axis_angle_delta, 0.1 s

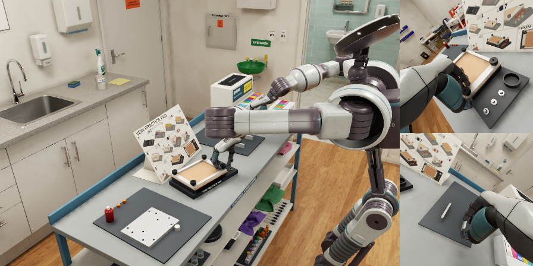R 598 -280 164, 0 1 -100, 100 -5 0, 24, tips 21 35 153, 30 80 155, 6 80 154. L 607 130 88, 0 0 -100, -57 -82 0, 36, tips 21 -30 153, 34 -86 154, 9 -86 154. Base. Camera -115 1494 1023, 48 -76 -44, -85 -52 -3

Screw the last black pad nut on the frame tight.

right position: 0.0 0.0 0.0; gripper: 2.5; thumb: 0.0 -0.1 0.0; index: 0.0 0.0 0.0; middle: 0.0 -0.1 0.0
left position: 0.0 0.0 0.0; gripper: 3.2; thumb: 0.0 -0.3 0.0; index: 0.0 0.2 0.0; middle: 0.0 0.3 0.0
base: 0.0 0.0 0.0
